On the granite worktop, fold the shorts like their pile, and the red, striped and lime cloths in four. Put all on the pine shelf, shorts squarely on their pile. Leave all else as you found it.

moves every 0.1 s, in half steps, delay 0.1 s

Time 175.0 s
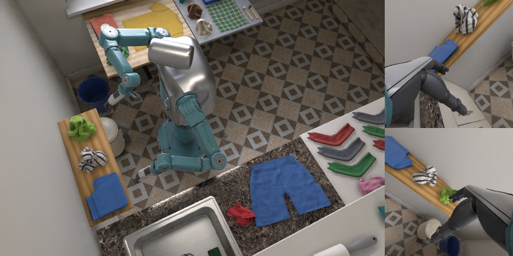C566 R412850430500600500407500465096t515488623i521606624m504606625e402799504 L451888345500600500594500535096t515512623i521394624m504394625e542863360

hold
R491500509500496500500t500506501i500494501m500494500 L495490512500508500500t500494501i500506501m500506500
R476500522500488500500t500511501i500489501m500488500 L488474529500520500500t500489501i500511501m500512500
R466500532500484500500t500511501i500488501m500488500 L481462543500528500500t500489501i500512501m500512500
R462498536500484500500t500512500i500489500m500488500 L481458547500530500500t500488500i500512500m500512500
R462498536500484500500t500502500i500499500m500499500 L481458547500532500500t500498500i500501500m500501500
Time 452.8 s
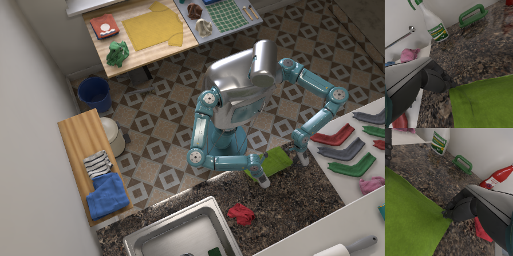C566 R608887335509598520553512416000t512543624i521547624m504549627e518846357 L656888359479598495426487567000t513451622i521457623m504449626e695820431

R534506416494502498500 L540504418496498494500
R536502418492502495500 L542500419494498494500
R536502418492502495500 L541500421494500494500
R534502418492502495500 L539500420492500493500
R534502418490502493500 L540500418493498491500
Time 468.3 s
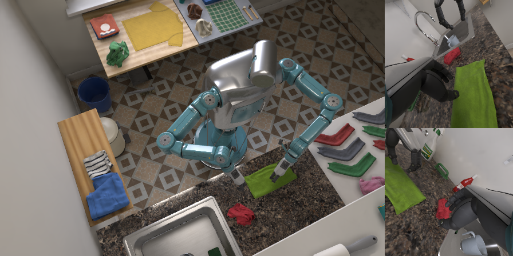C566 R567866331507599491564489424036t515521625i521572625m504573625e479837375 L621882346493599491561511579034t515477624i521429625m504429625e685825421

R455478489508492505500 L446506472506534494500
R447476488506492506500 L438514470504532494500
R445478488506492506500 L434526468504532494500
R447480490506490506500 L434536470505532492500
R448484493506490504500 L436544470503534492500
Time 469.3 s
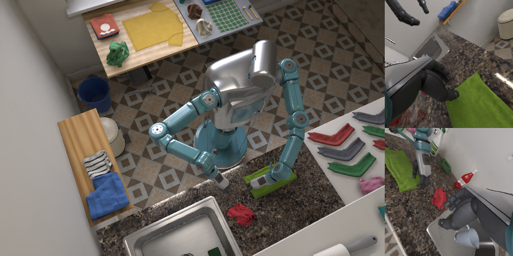C566 R546858328501600500573500432036t515521625i521572625m504573625e471831383 L596893334500600501591500542034t515477624i521429625m504429625e648838406

hold
hold
L500510500
L498520500
L496526502
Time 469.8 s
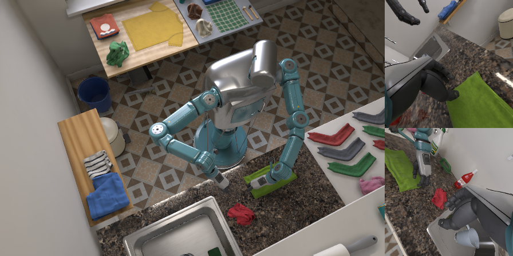C566 R546858328500600500573500431036t515521625i521572625m504573625e471831383 L596894334500600500591500542034t515477624i521429625m504429625e647839406

L498526500498500500500
L498526500
L498524500
L498514500
hold
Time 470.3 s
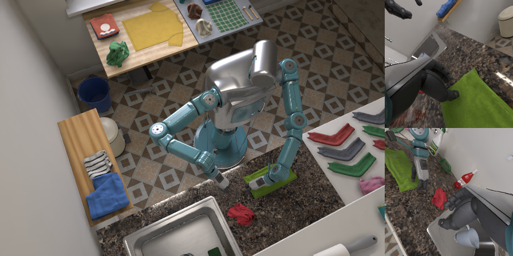C566 R546858328500600500573500431036t515521625i521572625m504573625e471831383 L596900334500600499591500542034t515477624i521429625m504429625e646843407

hold
hold
L500504500
L500506500
L500508500
L500506500
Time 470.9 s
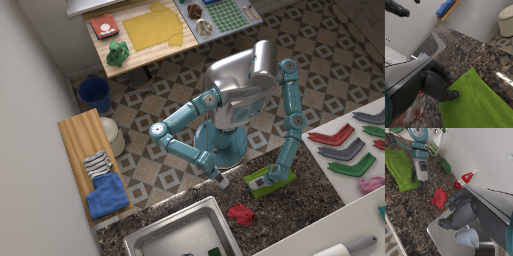C566 R546858328500600500573500431036t515521625i521572625m504573625e471831383 L596901334500600499591500542034t515477624i521429625m504429625e646843407

L500506502
L500506502
L500506500
L500506500
hold
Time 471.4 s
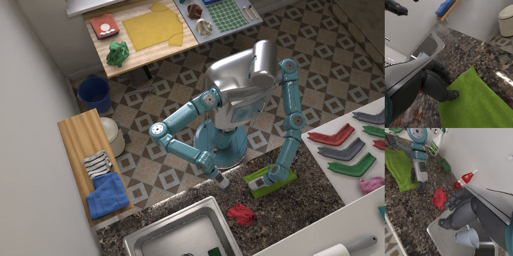C566 R546858328500600500573500431036t515521625i521572625m504573625e471831383 L596902334500600499591500542034t515477624i521429625m504429625e645844407

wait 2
Lt500495500i500505500m500504500
L504504500
L506504502t500495500i500505500m500504500
L506504502t500495500i500505500m500504500
L506504502t500496500i500505500m500504500
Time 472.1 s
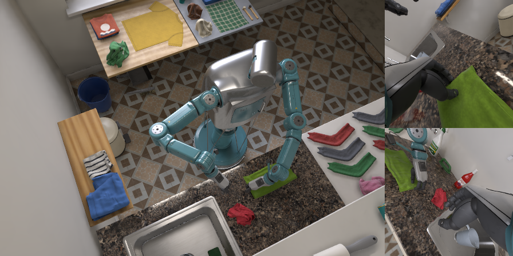C566 R546858328500600500573500431036t515521625i521572625m504573625e471831383 L596902335500600499591500542023t515473624i521435626m504434625e647844407

L506504502t500496500i500506500m500504500
L508504503t500496500i500506500m500504500
L508506503t500496500i500506500m500504500
L508506503t500496500i500506500m500504500
L508506505t500495500i500507499m500505500
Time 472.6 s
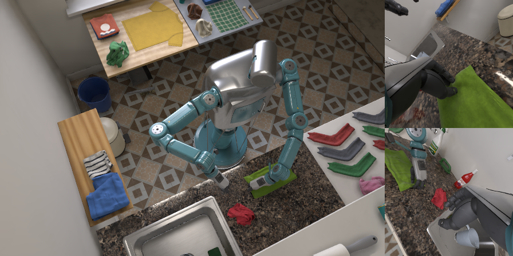C566 R546858328501600500573500431036t515521625i521572625m504573625e471831383 L598902335500600499591500542011t515467624i521443626m504440625e649844407

L508506503t500495500i500508499m500505500
L508506503t501495500i500507499m500505500
L508506503t501495500i500507498m500505500
L508506503t501495500m500505500
L508506503i499503499m500505500
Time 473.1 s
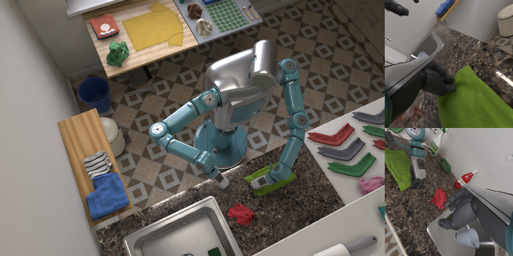C566 R546858328501600500573500431036t515521625i521572625m504573625e471831383 L599902336500600499591501542000t514462625i522449626m504446626e652844408

Lt501499499i499501499m500506499
Lt502489497i499507498m500504498
Lt504470487i498519491m501510494
Lt507456475i497529484m501515491
Lt508452469i496532480m501517489
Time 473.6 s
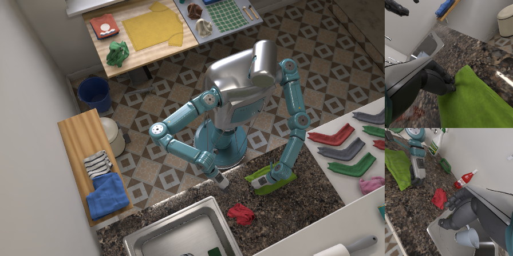C566 R546858328500600500573500431036t515521625i521572625m504573625e471831383 L600902336500600499591501542000t514461625i521449626m505448626e652844408

hold
Lt509453469
hold
L502502500
L506488502500500502500i496531480
L512472505498500506500
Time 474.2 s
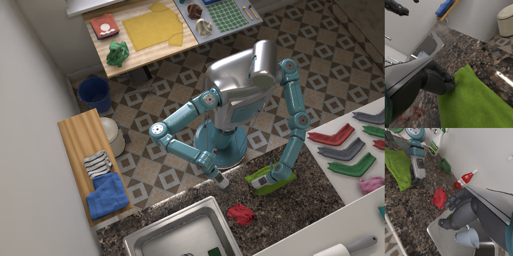C566 R546858328500600500573500431036t515521625i521572625m504573625e471831383 L600902336500600499591501542000t513458624i521451625m504449625e653844408

L518462507497500508500
L521462509497500508500
L523464512497500508500
L527464512495500510500
L529466514495500510500
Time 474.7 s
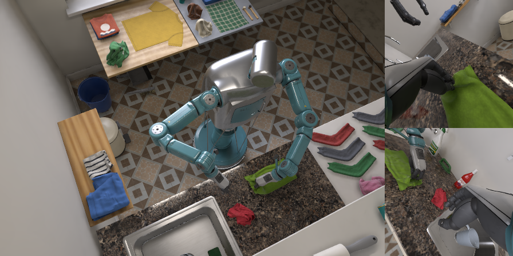C566 R546858328501600500573500431036t515521625i521572625m504573625e471831383 L605893338493600497590508542000t513457624i521451625m504450625e665842411

L529472514495500510500
L519482509
hold
hold
hold
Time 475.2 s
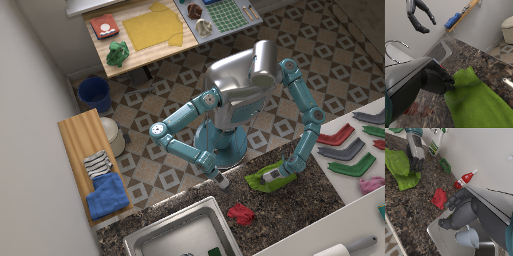C566 R546858328500600500573500431036t515521625i521572625m504573625e471831383 L609888341488599494590513542000t513457624i521451625m504450625e672842414

hold
L486510495502500498500
L475520488504500494500
L469526486505500492500
L471526486505500490500
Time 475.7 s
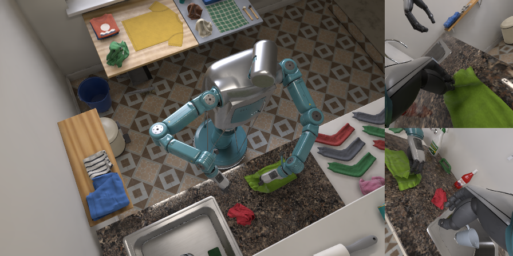C566 R546858328500600500573500431036t515521625i521572625m504573625e471831383 L606891339490599496590510542000t513457624i521451625m504450625e665842411

L473528488505500488500
L475530488507500486500
L477532488507500484500
L481532491507500484500
L488520495505500488500
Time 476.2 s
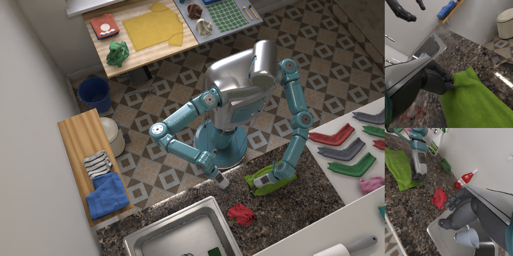C566 R546858328500600500573500431036t515521625i521572625m504573625e471831383 L600898336502600502591498542000t513457624i521451625m504450625e649842407

L496508498
hold
L500500500
hold
hold
L496500498498498500500t508461475i497526484m501513492
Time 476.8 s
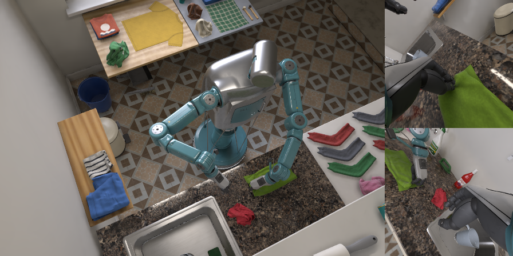C566 R546858328500600500573500431036t515521625i521572625m504573625e471831383 L599900336505600503591494542000t513457624i521451625m504449625e647842407

L492498495t505483491i499504497m500498498
L490496493498500500500t503514501i500482501m500480501
L488496495t502527502i500475501m500475501
L488496495t504531501i499472499m500478500
L492494495t501518500i500485499m500490499
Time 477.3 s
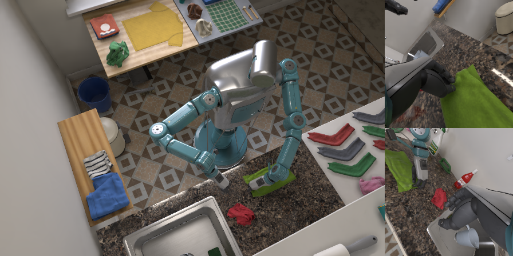C566 R546858328500600500573500431036t515521625i521572625m504573625e471831383 L597900335506600502590494542028t515473625i521432626m504428626e644842406

L494496496t500505500i500495500m500498500
L496496498
Li500502500
Li500501500
hold
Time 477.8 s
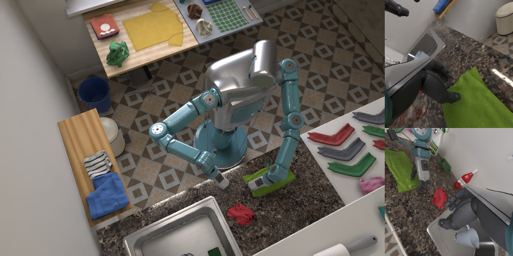C566 R546858328500600500573500431036t515521625i521572625m504573625e471831383 L596899334505600502590494543046t515484625i521423625m504423625e642841406

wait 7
L500510502
L500520504
hold
L500506500
L500502500
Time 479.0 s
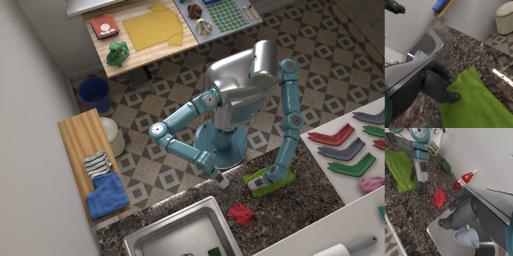C566 R546858328500600500573500431036t515521625i521572625m504573625e471831383 L596901335505600502590494543045t515483625i521423625m504423625e642843407

hold
hold
hold
L500504500
L500506500
L500508500
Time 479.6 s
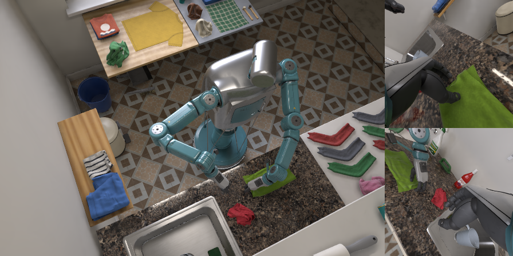C566 R546858328500600500573500431036t515521625i521572625m504573625e471831383 L596902335505600502590494543045t515483625i521423625m504423625e642843407

L500508500
L502510500
hold
L502508500
Lm500499500
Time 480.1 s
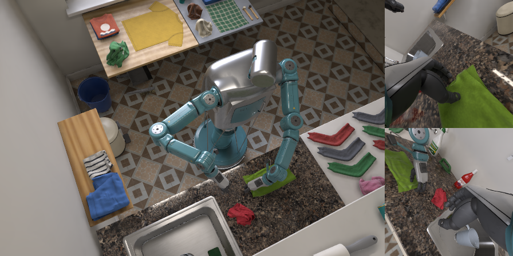C566 R546858328500600500573500431036t515521625i521572625m504573625e471831383 L596902335504600502590495543045t515483625i521424625m504424625e642843407

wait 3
L504508502t500494499i500504500m500505500
L506506502
L508506505t500495500i500505500m500505500
L510508505t500497500m500505500
L510508505t500497500i500505500m500505500
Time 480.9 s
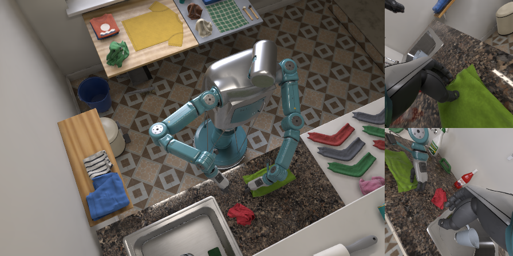C566 R546858328501600500573500431036t515521625i521572625m504573625e471831383 L596902335504600502590495543036t515478624i521426625m504429625e643844407

L510506503t500496500i500505500m500505500
L512506503i500505500m500505500
L512508503t500497500i500506500m500505500
L510508505t500496500i500506500m500505500
L510508505i500506500m500505500
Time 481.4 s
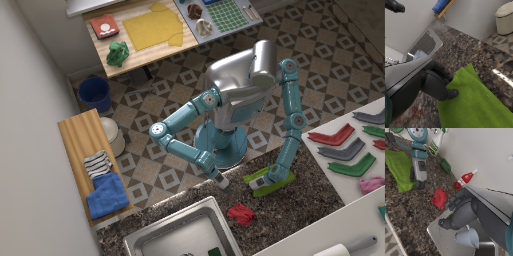C566 R546858328501600500573500431036t515521625i521572625m504573625e471831383 L598902336504600502590495543024t516473624i521430626m504438625e647844407

L510508505t499496500i500507500m500505500
L512508503t499496500i500507499m500505500
L510508503t500496500i500508499m500505500
L510508505t500496500i500507499m500505500
L510508505t500496500i500505500m500505500
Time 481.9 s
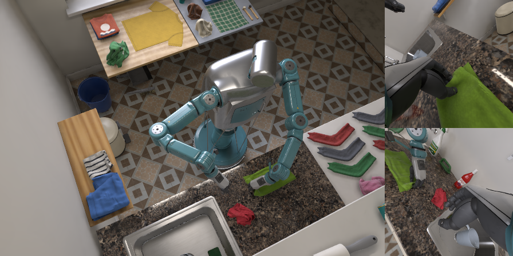C566 R546858328501600500573500431036t515521625i521572625m504573625e471831383 L599902337505600502590495543010t515467624i521438625m504445626e649844407

L510506503t500496500i500505500m500506500
L510508503t500495500i500505500m500506499
L510508503t500495500i500506500m500506499
L508508505t500494499i500506499
Lt500493499i500508499
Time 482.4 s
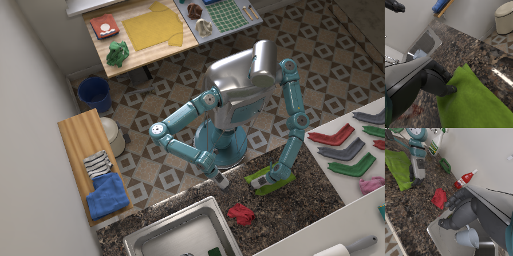C566 R546858328501600500573500431036t515521625i521572625m504573625e471831383 L601902337505600502590495543003t515465625i522443626m504450627e651844408

Lt500497499i499508499m500503499
L504508500t501488496i499507497m500505497
Lt504469487i498519491m501512494
Lt507454474i497528483m502518489
Lt508450469i498531481m503520488
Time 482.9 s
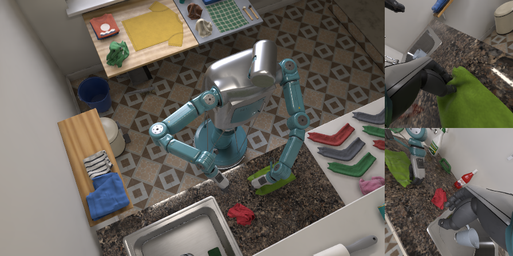C566 R546858328500600500573500431036t515521625i521572625m504573625e471831383 L601902337505600502590494543000t514463625i519448625m502451626e651844408

hold
hold
L506490504500500504500
L514474507497502508500
L521460509495500514500
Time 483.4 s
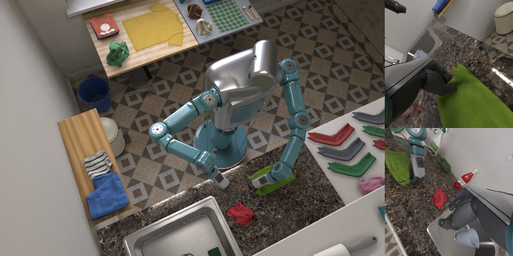C566 R546858328501600500573500431036t515521625i521572625m504573625e471831383 L603900338503600501591497542000t516462625i521448625m504450627e655844408

L525460512495500516500i497532481
L529464514493500516500
L529470514493500514500t507451469m502520487
L519480509495500510500
hold
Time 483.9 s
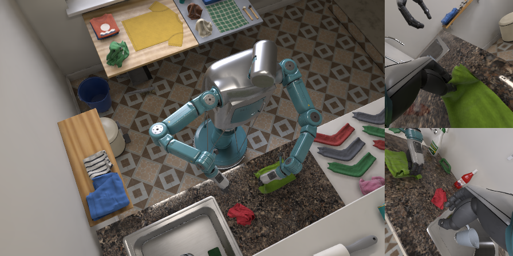C566 R546858328501600500573500431036t515521625i521572625m504573625e471831383 L609891341491599495590510542000t516462625i521448626m504450627e669844413

hold
L500502500
hold
L510492505500500504500
L523478510497500508500
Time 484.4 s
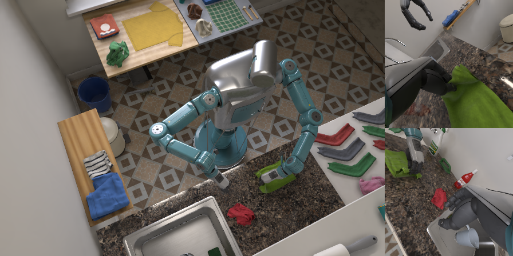C566 R546858328501600500573500431036t515521625i521572625m504573625e471831383 L609891341490599495590511542000t516462625i521448626m504450627e670845414

L539468517495500514500
L545468521493500516500e558504534
L549476521493500518500e556510538
L549480523491500517500e553518542
L553488524491500519500e549528547
